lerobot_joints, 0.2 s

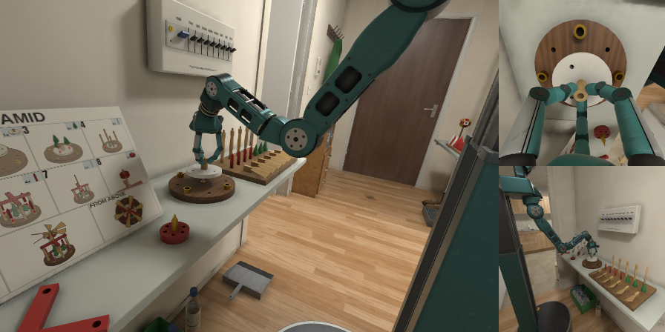R joints -6 23 95 -14 -81 -160, 560 28 865, 0 0 -100, -96 27 0, 15, tips 0 -17 152, 13 7 151, -13 8 151. Torso joints 667. Base. Camera 21 573 1112, 52 -79 -32, -81 -58 9
{"j1.pos": -6.5, "j2.pos": 23.2, "j3.pos": 95.3, "j4.pos": -14.2, "j5.pos": -80.8, "j6.pos": -160.2, "grip.pos": 10, "thumb_x.pos": 0.0, "thumb_y.pos": -17.0, "thumb_z.pos": 151.8, "index_x.pos": 12.6, "index_y.pos": 7.3, "index_z.pos": 150.6, "middle_x.pos": -13.2, "middle_y.pos": 7.6, "middle_z.pos": 150.9, "t1.pos": 667.1, "forward.pos": 0.0, "left.pos": 0.0, "turn_left.pos": 0.0}

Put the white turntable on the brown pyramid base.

{"j1.pos": -7.4, "j2.pos": 22.0, "j3.pos": 95.6, "j4.pos": -16.6, "j5.pos": -78.9, "j6.pos": -157.8, "grip.pos": 0, "thumb_x.pos": 0.0, "thumb_y.pos": 1.4, "thumb_z.pos": 142.3, "index_x.pos": -6.5, "index_y.pos": -3.5, "index_z.pos": 138.1, "middle_x.pos": 7.6, "middle_y.pos": -4.3, "middle_z.pos": 137.1, "t1.pos": 667.1, "forward.pos": 0.0, "left.pos": 0.0, "turn_left.pos": 0.0}
